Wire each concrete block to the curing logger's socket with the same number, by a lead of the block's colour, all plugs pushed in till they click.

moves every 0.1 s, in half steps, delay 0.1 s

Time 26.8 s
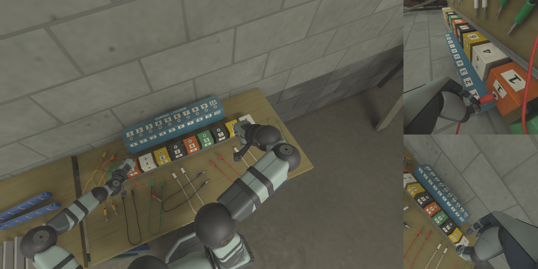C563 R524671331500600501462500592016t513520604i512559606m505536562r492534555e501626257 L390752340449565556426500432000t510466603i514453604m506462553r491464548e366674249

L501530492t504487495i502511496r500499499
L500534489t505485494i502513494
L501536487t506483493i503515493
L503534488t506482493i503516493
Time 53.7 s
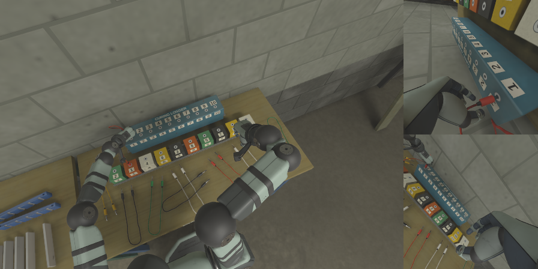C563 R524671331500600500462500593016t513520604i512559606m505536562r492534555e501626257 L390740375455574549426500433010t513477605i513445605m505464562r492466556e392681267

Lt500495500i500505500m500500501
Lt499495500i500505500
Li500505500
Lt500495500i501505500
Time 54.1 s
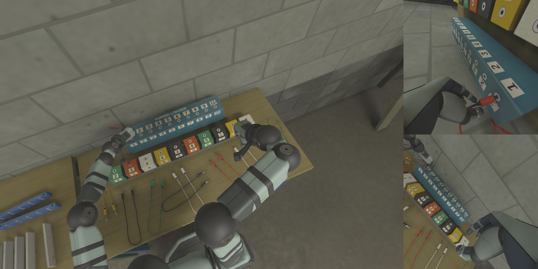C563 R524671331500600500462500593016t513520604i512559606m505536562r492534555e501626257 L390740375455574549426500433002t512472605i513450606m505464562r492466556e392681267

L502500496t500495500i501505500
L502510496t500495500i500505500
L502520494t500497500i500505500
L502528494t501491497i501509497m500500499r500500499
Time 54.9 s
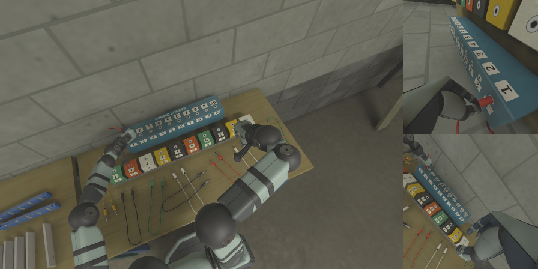C563 R524671331500600501462500592016t513520604i512559606m505536562r492534555e501626257 L390744375454573551426502432000t510467605i514456606m505464560r492466553e391684268

L506552490t505477490i504522489r500500498
L506552490m500500497r500500498
hold
L503538493m500500497r500500498
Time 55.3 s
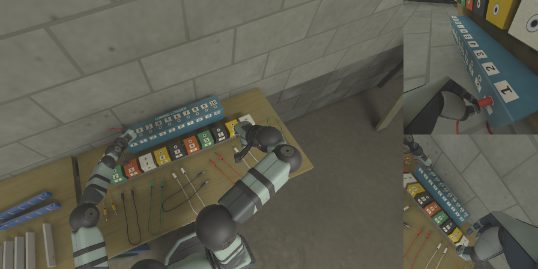C563 R524671330500600501462499592016t513520604i512559606m505536562r492534555e501626257 L390744375454572552427503432000t509467604i514456606m505464556r492466551e391685268

L500522494
L500506496
L499494497m500499498r500499498
L500494496
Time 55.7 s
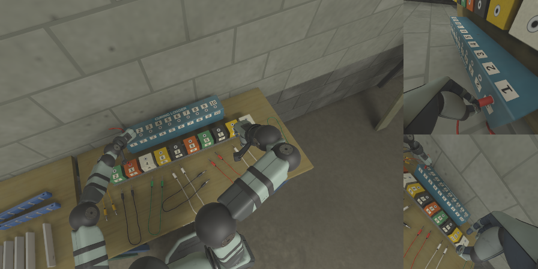C563 R524671331500600500462500592016t513520604i512559606m505536562r492534555e501626257 L390744375455574550426500433000t511467604i514457605m506463554r492466548e392683268

hold
hold
Lm500499500r500499499
Li504520490
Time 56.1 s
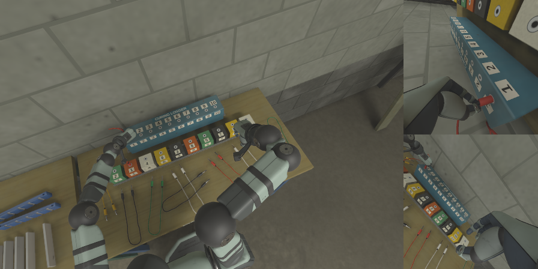C563 R524671331500600500462500593016t513520604i512559606m505536562r492534555e501626257 L390743375455574549426500433000t512467604i514457605m505462553r492465547e392683268

L502494496t503486494i503512494m500500502r500500501
Lt502502499i500497499m500500505r500501504
L502496494t500512500i497486500m500501508r500501506
Lt500516501i492482500m500501506r500500506
Lt501516500i494482500m500501505r500500505
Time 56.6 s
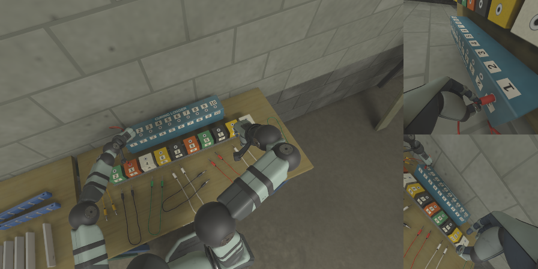C563 R524671331500600500462500593016t513520604i512559606m505536562r492534555e501626257 L390743375455574549426500433002t512471604i515451605m505463559r492466551e392683268

L500496496t500507500i498493500r500501503
L502486490t500502500i500499500
L502472479t500499500e483474489
L499462465e470458477
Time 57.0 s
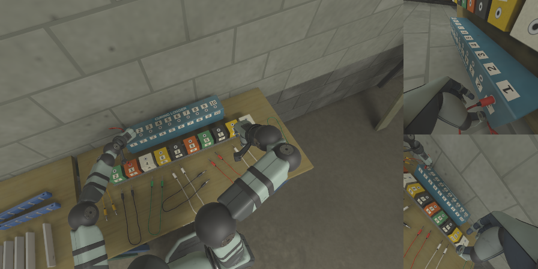C563 R524671331500600500462500593016t513520604i512559606m505536562r492534555e501626257 L390741374455574549426500433017t513482604i512440605m506464562r492466555e390679266

L495458455501498498500t500499500
L491460449499492491500
L485464446497486481500
L481468447495482476500
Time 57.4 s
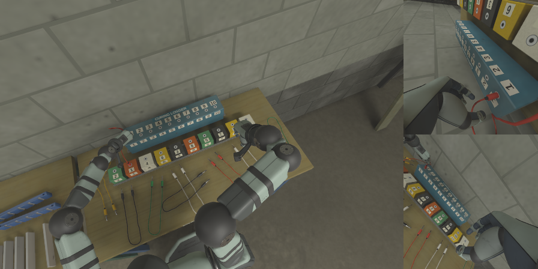C563 R524671331500600501462500593016t513520604i512559606m505536562r492534555e501626257 L389733365456576547429503430016t513480604i513441605m506464562r492467555e382668259

L479470446496480472500
L479474446497478471500
L476474447494476472500
L475476444494476472500
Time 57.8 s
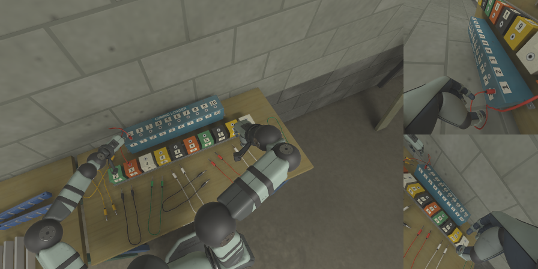C563 R524671331500600500462500592016t513520604i512559606m505536562r492534555e501626257 L385728354466585539442514419016t513480604i513441605m506464562r492467555e373662249

L473476444495478470500
L473478444495478470500
L473480446494478472500
L471482445494478472500e460504449
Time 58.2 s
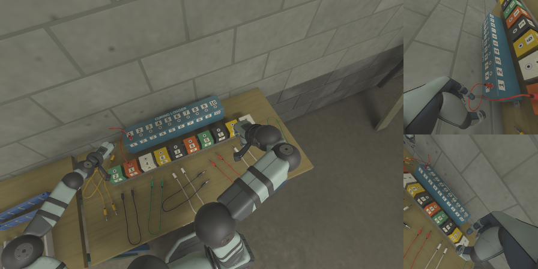C563 R524671331500600500462500593016t513520604i512559606m505536562r492534555e501626257 L380723342479593531461521410016t513480604i513441605m506464562r492467555e365660238

L473482446497478471500
L473484446496478472500
L471482443494478472500
L471484443494476472500
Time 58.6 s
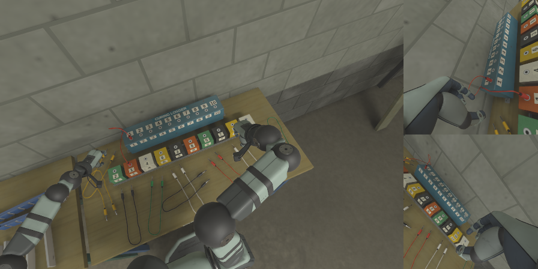C563 R524671331500600500462500592016t513520604i512559606m505536562r492534555e501626257 L373720329496597525484524404016t513480604i513441605m506464562r492467555e357661226

L471484445494476472500
L471486445496478472500
L469486444495478470500
L471488445495478470500
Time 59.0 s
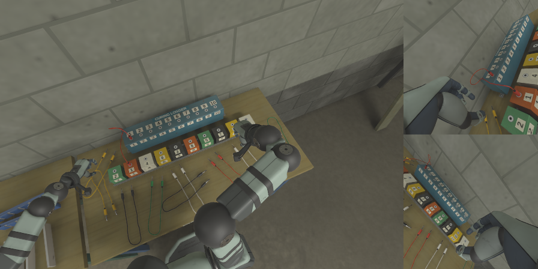C563 R524671331500600500462500592016t513520604i512559606m505536562r492534555e501626257 L367717317513597523505522403016t513480604i513441605m506464562r492467555e352664213

L471486445496478472500
L471488443496478472500
L469488444494478472500
L469490444494478472500
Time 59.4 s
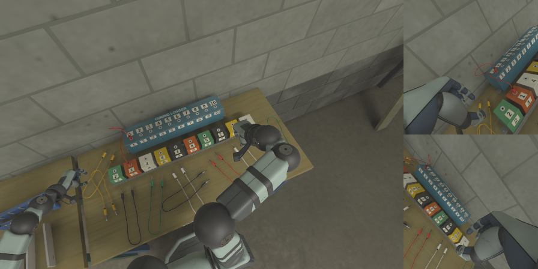C563 R524671331500600501462500592016t513520604i512559606m505536562r492534555e501626257 L362714307527593523523517404016t513480604i513441605m506464562r492467555e348669201

L471490445494478472500
L474490448494476472500
L477492456496478472500
L482494465497480475500
